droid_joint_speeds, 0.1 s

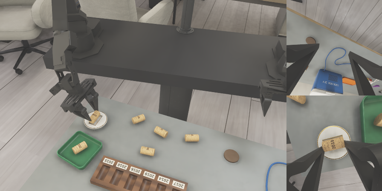R joints 19 23 110 28 40 100, 443 -272 40, 6 34 -94, 98 -20 0, 43. L joints 26 2 116 -7 50 31, 406 320 135, 22 -1 -97, -2 100 -1, 66. Camera 976 23 685, -71 -15 -69, -21 98 1

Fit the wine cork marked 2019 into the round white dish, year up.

[0.00, 0.06, 0.06, 0.07, -0.10, -0.08, 0.41, 0.00, 0.00, 0.00, 0.00, 0.00, 0.00, 0.00]
